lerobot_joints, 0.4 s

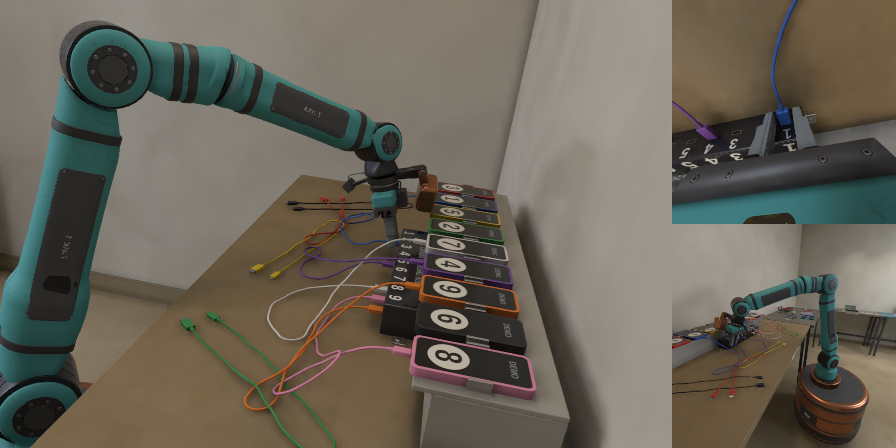R joints -28 10 100 -13 58 48, 727 299 40, 28 -7 -96, 25 97 0, 25. Camera 495 -807 513, 8 92 -37, 99 -5 10
{"j1.pos": -27.6, "j2.pos": 9.8, "j3.pos": 99.7, "j4.pos": -13.2, "j5.pos": 58.4, "j6.pos": 48.1, "grip.pos": 23}

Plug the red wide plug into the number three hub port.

{"j1.pos": -27.7, "j2.pos": 8.4, "j3.pos": 98.0, "j4.pos": -11.7, "j5.pos": 60.4, "j6.pos": 41.9, "grip.pos": 23}
